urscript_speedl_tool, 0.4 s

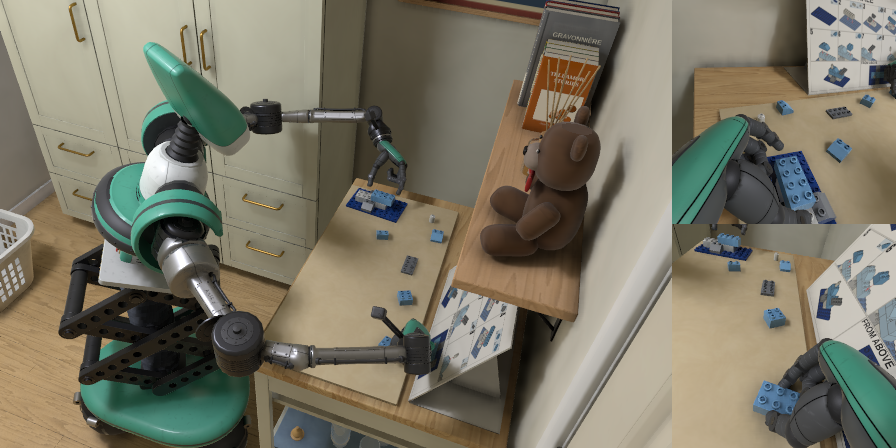R 177 1026 791, -35 89 28, 61 -1 79, 15, tips 15 26 124, 15 65 125, 7 46 62, -10 42 56, -22 42 51. L 190 982 1326, -30 70 -65, -90 3 44, 50, tips 15 -2 124, 15 -91 125, 6 -44 74, -10 -41 65, -21 -39 59. Base. Camera 1057, 3 65 76, 100 -5 0

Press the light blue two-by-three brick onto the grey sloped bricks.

speedl(in_tool([0.121, 0.110, -0.009, 0.02, 0.00, -0.05]), a=5) # right
rq_move(255) # right
set_thumb([0.000, 0.000, 0.000]) # right
set_index([0.000, 0.000, 0.000]) # right
set_middle([0.000, 0.000, 0.000]) # right
set_ring([0.000, 0.000, 0.000]) # right
set_little([0.000, 0.000, 0.000]) # right
speedl(in_tool([0.044, 0.086, -0.101, 0.54, 0.12, -0.55]), a=5) # left
rq_move(158) # left
set_thumb([0.000, -0.016, 0.000]) # left
set_index([0.000, 0.014, 0.000]) # left
set_middle([0.000, 0.000, 0.000]) # left
set_ring([0.000, 0.000, 0.000]) # left
set_little([0.000, 0.000, 0.000]) # left
set_base([0.000, 0.000, 0.000])
